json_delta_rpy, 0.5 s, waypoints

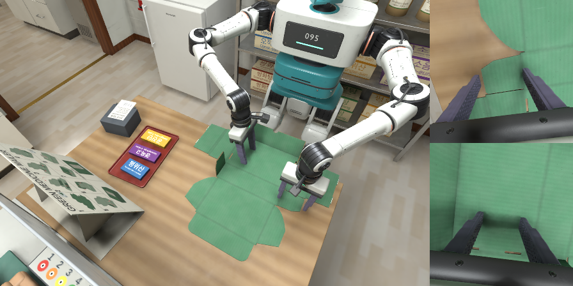R 497 -49 817, 0 21 -98, 100 2 0, 68. L 595 171 815, 0 -4 -100, 2 -100 4, 80. Base. Camera 1057 178 1620, -52 -36 -77, -53 85 -4

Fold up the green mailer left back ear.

{"right": {"position": {"x": -0.1, "y": -0.2, "z": -5.7}, "rotation": {"roll": 0.1, "pitch": 0.2, "yaw": -0.2}}, "left": {"position": {"x": 0.7, "y": -8.8, "z": 3.1}, "rotation": {"roll": -0.2, "pitch": 0.1, "yaw": -0.5}}, "base": {"forward": 0.5, "left": 0.0, "turn_left": 0.0}}
